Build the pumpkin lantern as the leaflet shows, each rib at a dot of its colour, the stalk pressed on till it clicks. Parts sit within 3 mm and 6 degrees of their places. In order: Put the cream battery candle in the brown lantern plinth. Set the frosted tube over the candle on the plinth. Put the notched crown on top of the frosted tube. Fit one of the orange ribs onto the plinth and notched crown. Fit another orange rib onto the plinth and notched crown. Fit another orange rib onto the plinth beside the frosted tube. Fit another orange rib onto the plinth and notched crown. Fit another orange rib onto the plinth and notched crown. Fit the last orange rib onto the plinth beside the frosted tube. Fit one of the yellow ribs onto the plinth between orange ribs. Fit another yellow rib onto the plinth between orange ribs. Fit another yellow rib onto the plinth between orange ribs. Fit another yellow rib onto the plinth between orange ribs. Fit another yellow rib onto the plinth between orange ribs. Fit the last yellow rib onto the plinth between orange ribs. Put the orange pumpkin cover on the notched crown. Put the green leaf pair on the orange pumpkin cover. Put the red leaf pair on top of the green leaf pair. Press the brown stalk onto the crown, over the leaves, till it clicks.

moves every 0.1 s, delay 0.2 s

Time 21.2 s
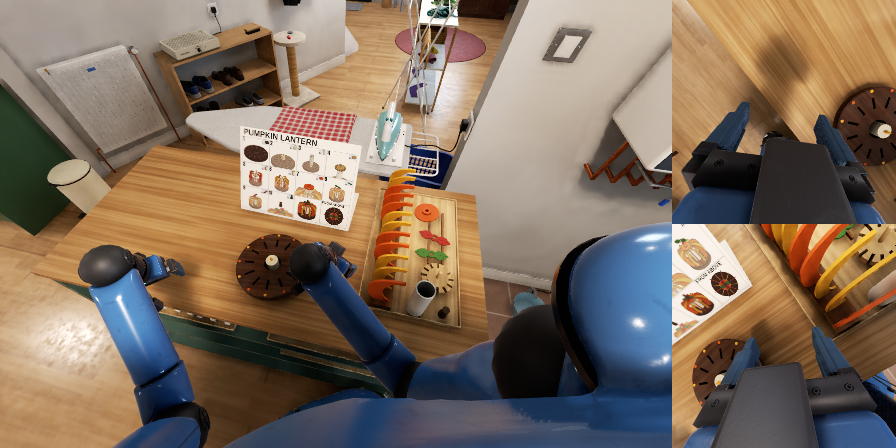C553 R510663342528582550578511439077e547653263 L388664327481593532586500551094e434649248

R563496481498512499500
R559498483497512499500
R554500484496511498500
R549502485494509498500
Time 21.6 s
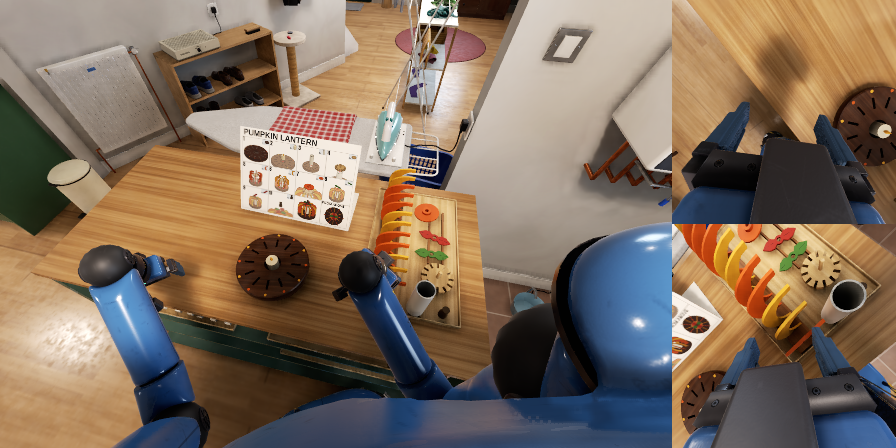C552 R538660334535583543566510426077e556652250 L388664327481593532586500551094e434649248

R540504487493508499500
R531506488493506500500
R520508492495504500500
R509508496
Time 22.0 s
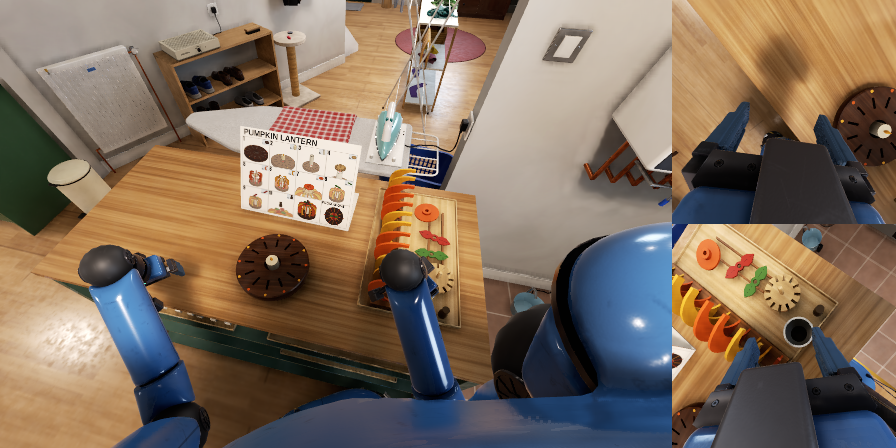C552 R557661329541586531556503418077e554652244 L388664327481593532586500551094e434649248

R502506499499500499500
R500503500
hold
R500501500
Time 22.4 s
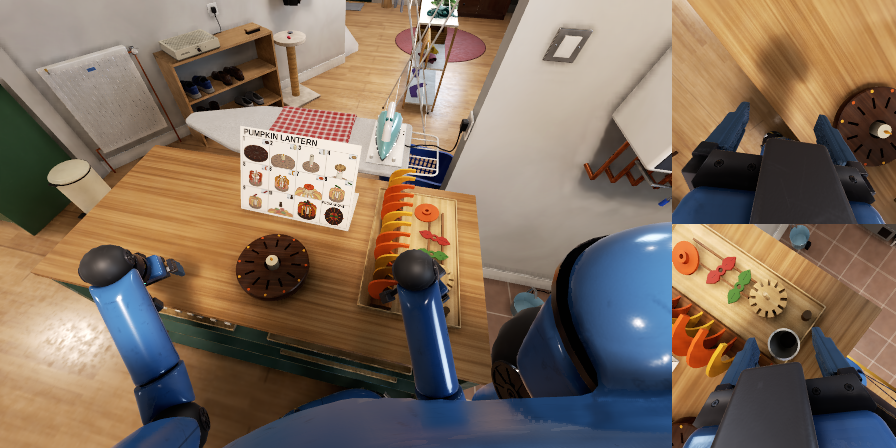C553 R561664327542587527555500416077e554651243 L388664327481593532586500551094e434649248

hold
hold
hold
R498504500
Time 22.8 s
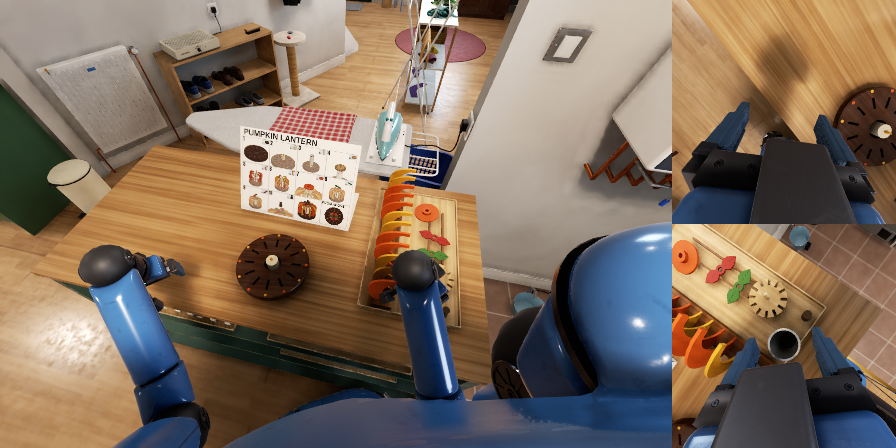C553 R561665327542587527555500416077e554651243 L388664327481593532586500551094e434649248

R497511501 L500500500
R498519502
R499523501
R500519500
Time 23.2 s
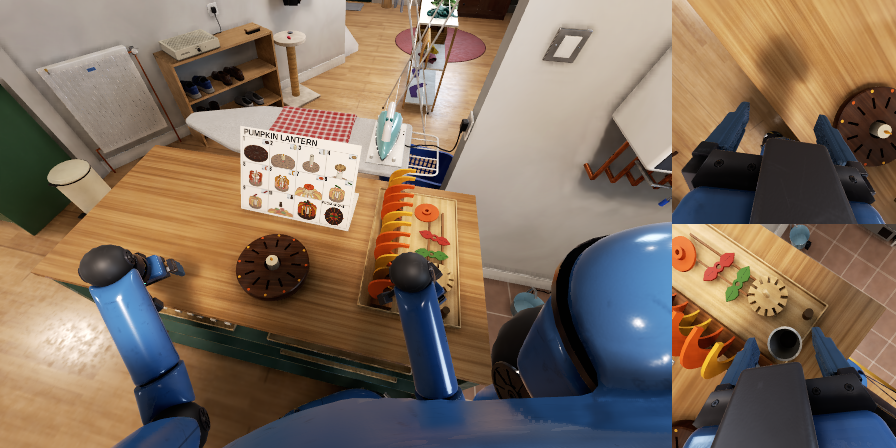C553 R560670328542587527555500416077e555651241 L388664327481593532586500551094e434649248

R500511500500500500460
R500504499500500500460
R500501500500500500460
R500500500
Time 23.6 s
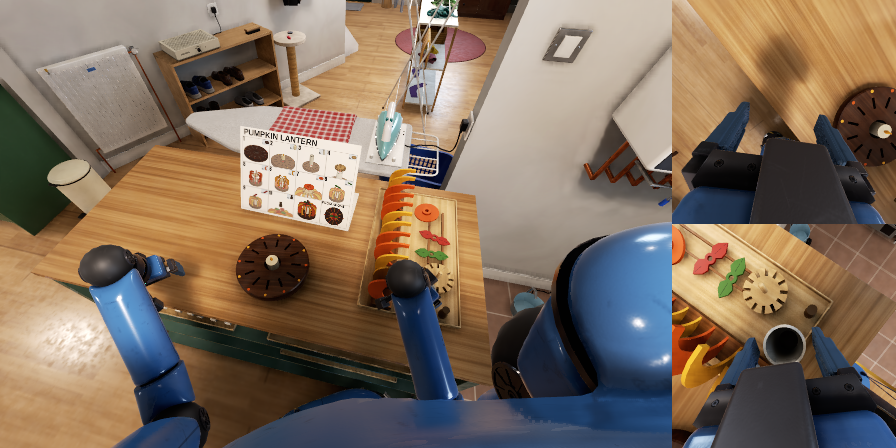C553 R560675327542587527555499416076e556650239 L388664327481593532586500551094e434649248

R500499500500500500460
R500499500500500500490
R500499500500500500490
R500496499500500500490
R500492500
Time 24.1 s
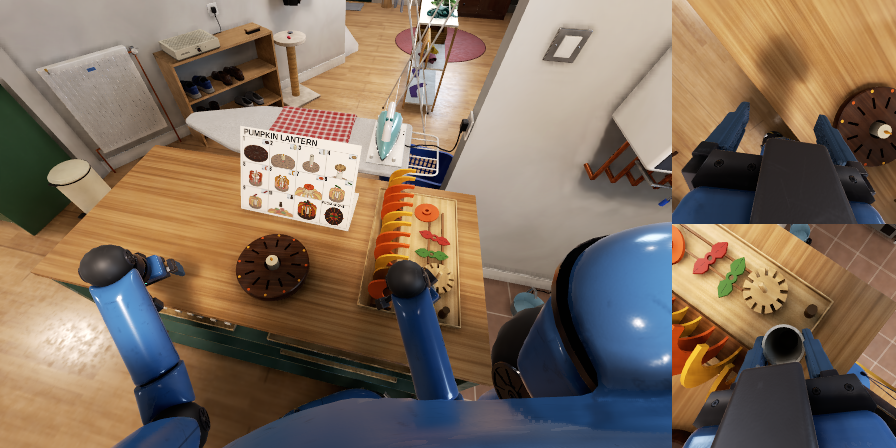C553 R560675328542587527555499416051e556650239 L388664327481593532586500551094e434649248

R500487500
R500481501501500499500
R498471505503496494500
R495463509504492487500
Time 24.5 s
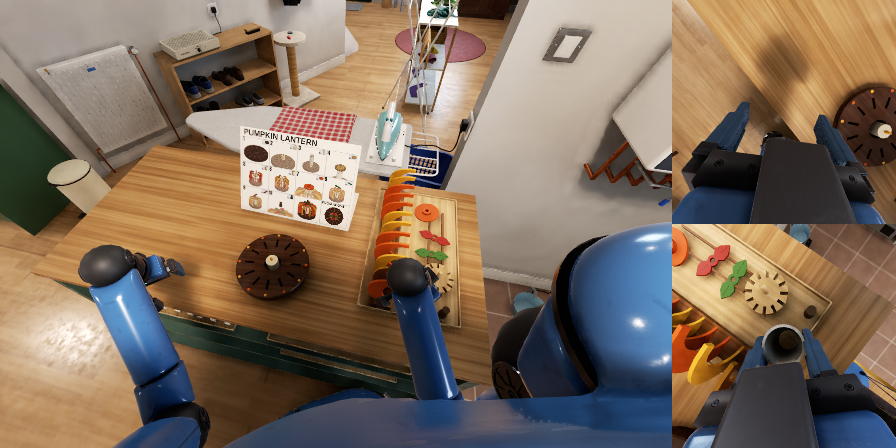C553 R560671327542587527555499416051e555651241 L388664327481593532586500551094e434649248

R490456513505489481500
R485452517506487479500
R479451518507486480500
R472452518507486482500
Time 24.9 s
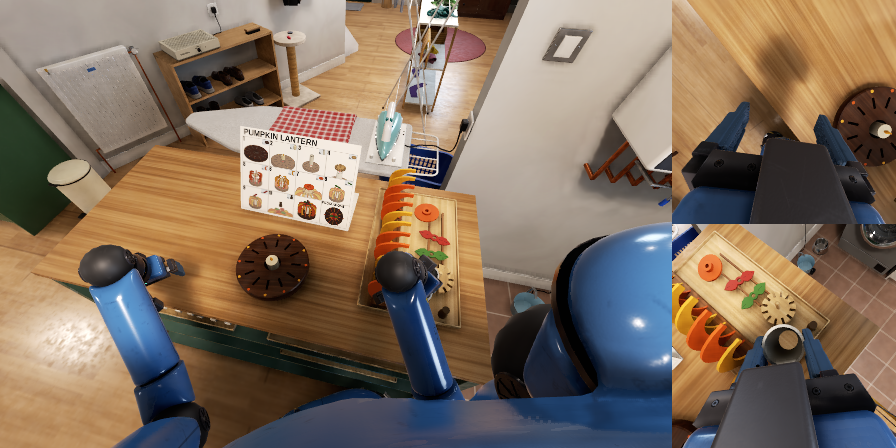C552 R557654332555573540565492424051e556652250 L388664327481593532586500551094e434649248

R464460519506487486500
R457469519504487491500
R449479520503488496500
R444488520502489500500
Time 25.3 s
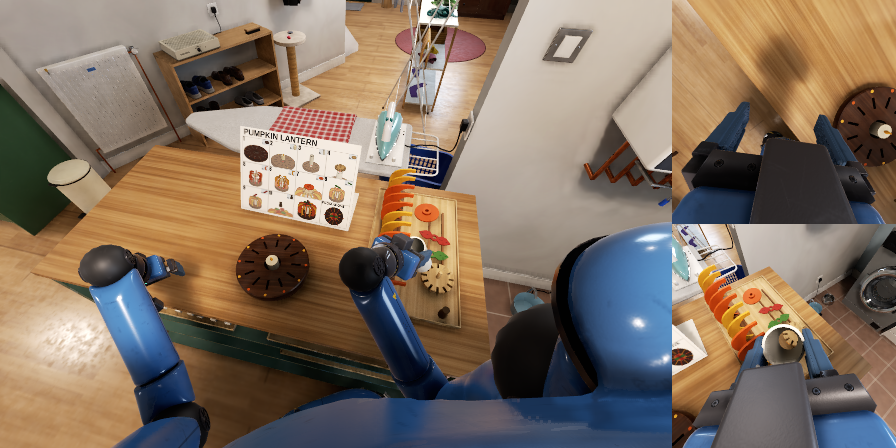C553 R543635340560555558576482438051e548653262 L388664327481593532586500551094e434649248

R440496520501489504500
R437502519500489507500
R435508517497490510500
R434513516495492511500
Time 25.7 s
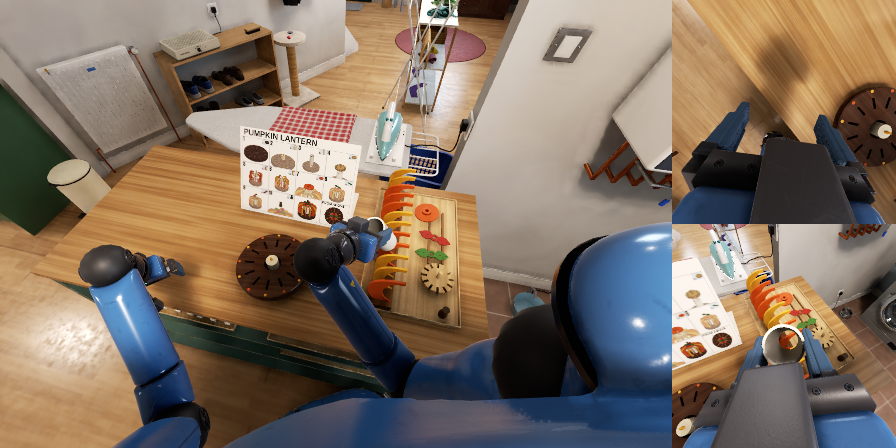C553 R517630348549554569586485451051e534651272 L388664327481593532586500551094e434649248

R435517514494493512500
R436519512493493513500
R438521510491494513500
R440523508491494512500
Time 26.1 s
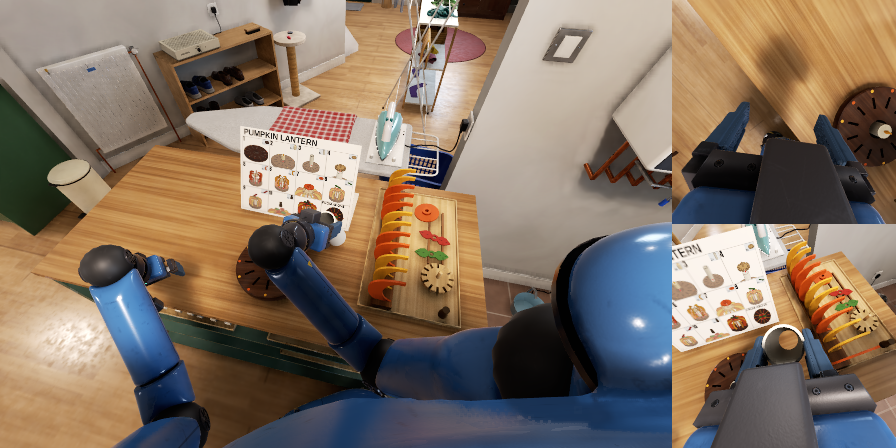C553 R488636354532566569592496462051e521646279 L388664327481593532586500551094e434649248

R446525507491495511500
R453526505492497510500
R462526504493498509500
R471527503494498507500
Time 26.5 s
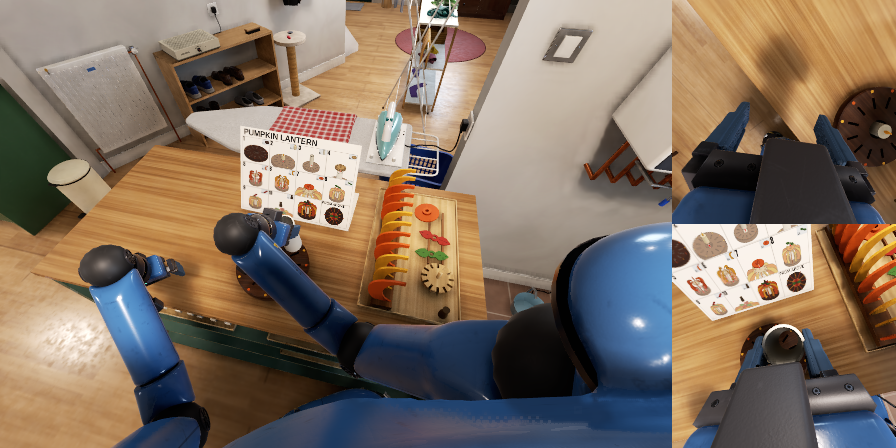C553 R463646357515578561595506468051e511641285 L388664327481593532586500551094e434649248

R485527501
R496525500499499502500
R501521500
R502515500
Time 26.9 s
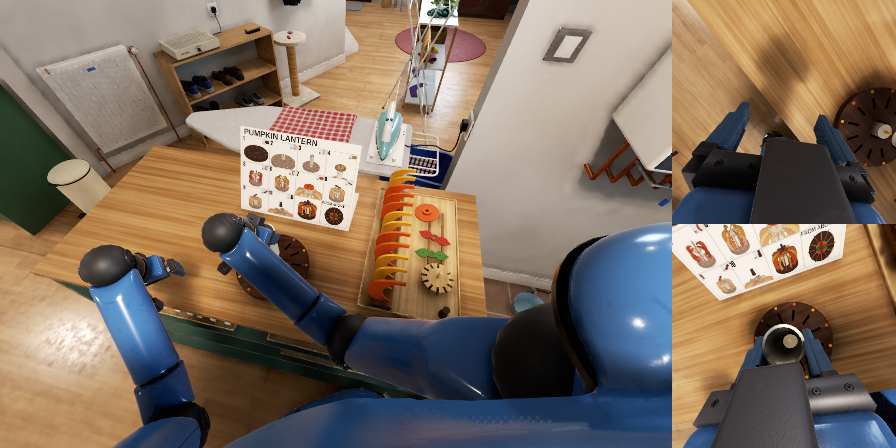C553 R452658358509583556595511470051e510640285 L388664327481593532586500551094e434649248

R501508500
R500502500
hold
hold
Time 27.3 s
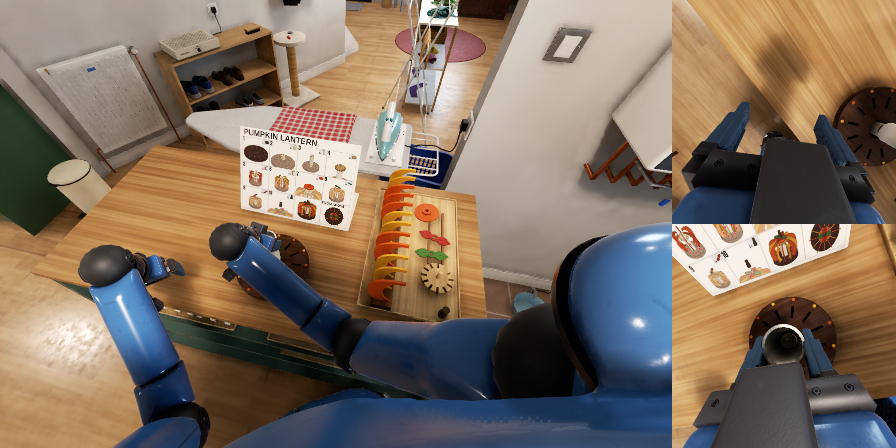C553 R452663358508583555595511470051e511641284 L388664327481593532586500551094e434649248

R499503499
R498508499
R498512500
R499513501
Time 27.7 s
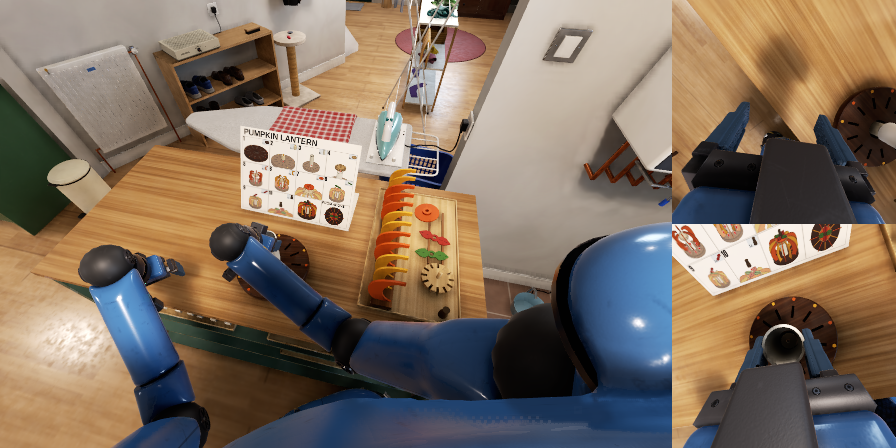C553 R452664358508583555595511470051e512641284 L388664327481593532586500551094e434649248

R500509500
R502504498
R503501497
R503500497
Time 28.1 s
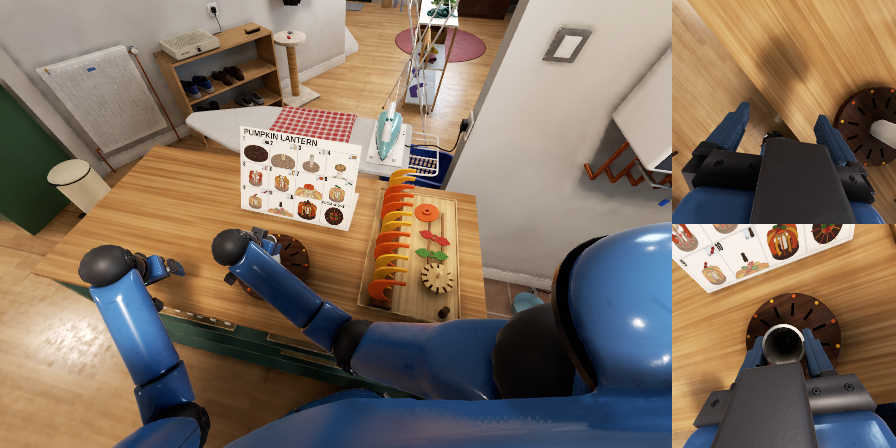C553 R452669358508583555595511470051e513642284 L388664327481593532586500551094e434649248

R501500499500500499500
R499502501498500497500
R497504503496500496500
R496505505495500495500
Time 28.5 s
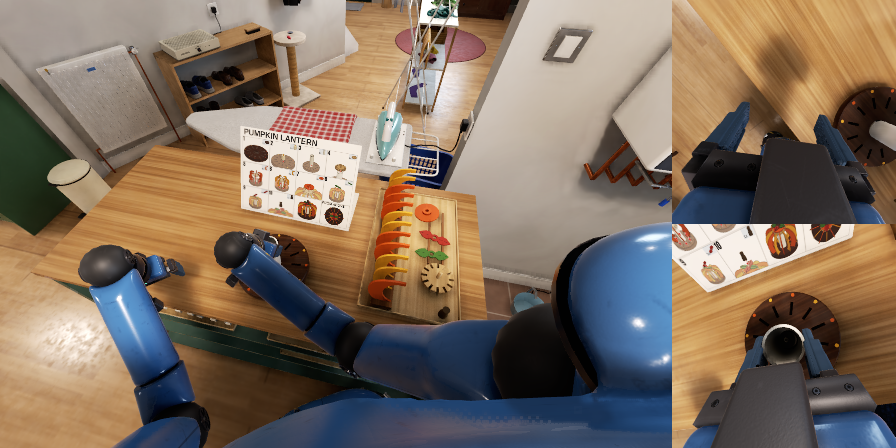C553 R452669357508583556595511470051e512642284 L388664327481593532586500551094e434649248

R495506506495500495500
R496507505495500495500
R498504503
hold
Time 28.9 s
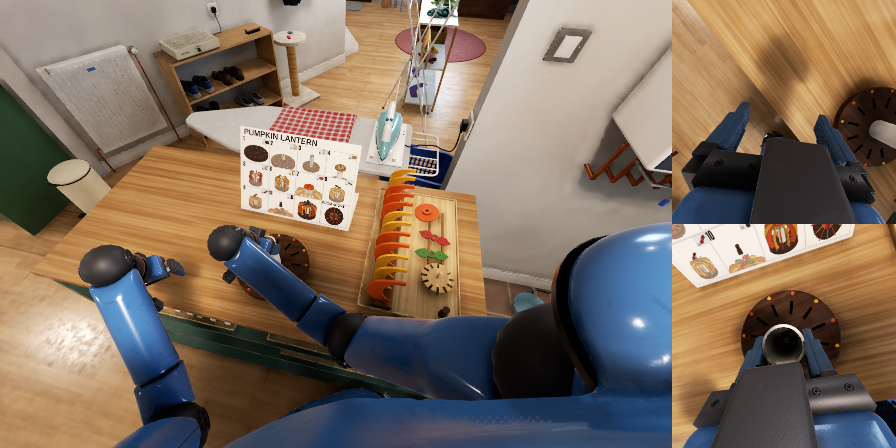C553 R450672359514586549595502470051e507637288 L388664327481593532586500551094e434649248

R500501500
hold
R500501500500500500523
hold
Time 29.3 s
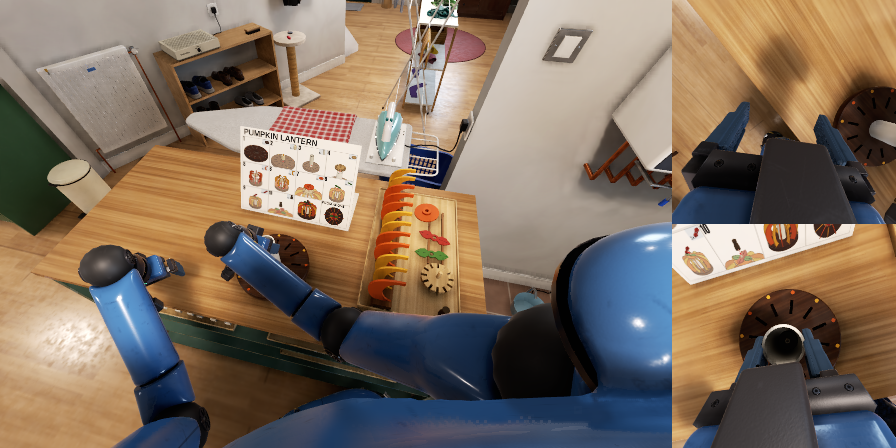C552 R450672360515586548595500470051e506637289 L388664327481593532586500551094e434649248

hold
hold
hold
hold
R500499500
